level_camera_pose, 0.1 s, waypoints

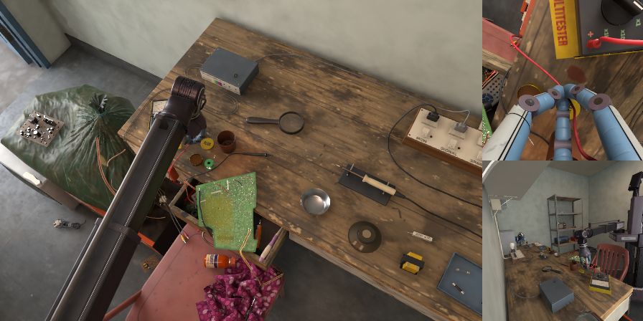R -254 1016 611, -17 98 1, 57 9 82, 0, tips 0 -4 149, 7 4 149, -6 4 150. Camera 1059, -9 88 46, 100 10 0
R436754403483598501557509582000t500500500i500500500m500500500

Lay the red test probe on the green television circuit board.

R438754404483598503556507583000t500511494i487492492m515491491
